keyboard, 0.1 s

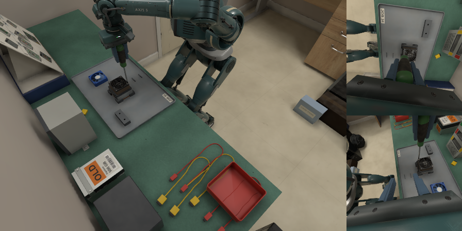R -242 548 844, 45 71 -54, -77 -1 -64, 47. L -209 557 675, -2 100 0, -84 -2 -54, 29. Base. Camera 778, -1 82 58, 100 1 0

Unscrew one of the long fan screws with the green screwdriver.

L> e10 x29
